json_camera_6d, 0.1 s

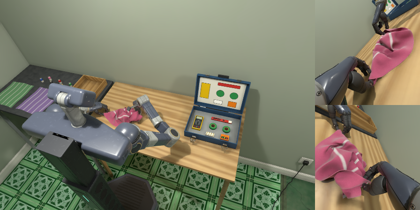R -141 48 1607, 10 67 74, -50 -61 62, 9, tips 15 36 125, 24 59 125, 6 60 125, -10 40 66, -21 39 60. L -413 58 1668, 38 47 80, -75 67 -4, 20, tips 15 -30 124, 24 -65 125, 6 -64 125, -10 -41 66, -22 -39 60. Base. Camera 1250, -10 -67 -74
{"right": {"position": [-0.141, 0.048, 1.607], "rotation": [-0.858, 0.435, -0.275, -0.504, -0.606, 0.616], "gripper": 0.009, "thumb": [0.015, 0.036, 0.125], "index": [0.024, 0.059, 0.125], "middle": [0.006, 0.060, 0.125], "ring": [-0.010, 0.040, 0.066], "little": [-0.021, 0.039, 0.060]}, "left": {"position": [-0.413, 0.058, 1.668], "rotation": [0.550, 0.579, -0.601, -0.745, 0.665, -0.041], "gripper": 0.020, "thumb": [0.015, -0.030, 0.124], "index": [0.024, -0.065, 0.125], "middle": [0.006, -0.064, 0.125], "ring": [-0.010, -0.041, 0.066], "little": [-0.022, -0.039, 0.060]}, "base": [0.000, 0.000, 0.000]}

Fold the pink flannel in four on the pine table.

{"right": {"position": [-0.141, 0.049, 1.607], "rotation": [-0.858, 0.435, -0.275, -0.504, -0.605, 0.616], "gripper": 0.000, "thumb": [0.015, 0.041, 0.125], "index": [0.024, 0.054, 0.125], "middle": [0.006, 0.055, 0.125], "ring": [-0.010, 0.040, 0.067], "little": [-0.021, 0.039, 0.060]}, "left": {"position": [-0.413, 0.058, 1.668], "rotation": [0.550, 0.579, -0.601, -0.745, 0.666, -0.040], "gripper": 0.013, "thumb": [0.015, -0.032, 0.124], "index": [0.024, -0.062, 0.125], "middle": [0.006, -0.060, 0.125], "ring": [-0.010, -0.041, 0.066], "little": [-0.021, -0.039, 0.060]}, "base": [0.000, 0.000, 0.000]}
